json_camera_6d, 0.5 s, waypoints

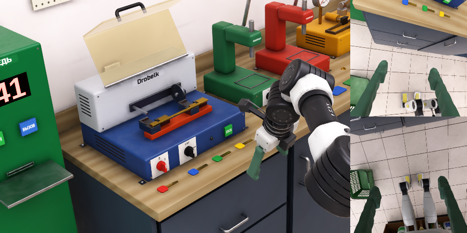R 577 -31 1607, 7 88 47, 75 -35 55, 124. L 229 109 1442, -1 56 83, 75 -54 38, 90. Camera 962, -8 -88 -47
{"right": {"position": [0.577, -0.031, 1.607], "rotation": [-0.652, -0.313, 0.691, 0.755, -0.353, 0.553], "gripper": 0.124}, "left": {"position": [0.229, 0.109, 1.442], "rotation": [-0.662, -0.625, 0.414, 0.749, -0.543, 0.379], "gripper": 0.090}}

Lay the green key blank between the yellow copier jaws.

{"right": {"position": [0.576, -0.031, 1.608], "rotation": [-0.652, -0.312, 0.691, 0.755, -0.354, 0.552], "gripper": 0.124}, "left": {"position": [0.211, 0.105, 1.464], "rotation": [-0.659, -0.728, 0.188, 0.749, -0.613, 0.251], "gripper": 0.083}}
